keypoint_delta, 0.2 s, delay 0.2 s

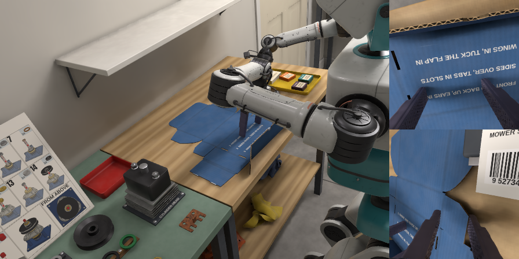R 122 728 1226, -43 74 -51, 50 67 55, 45. L 102 737 1064, -15 98 14, -68 0 -73, 90. Base. Camera 761, -8 56 83, 99 15 0

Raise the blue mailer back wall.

R500500500502503502498497497 L501521500499500500499500500 B500500500
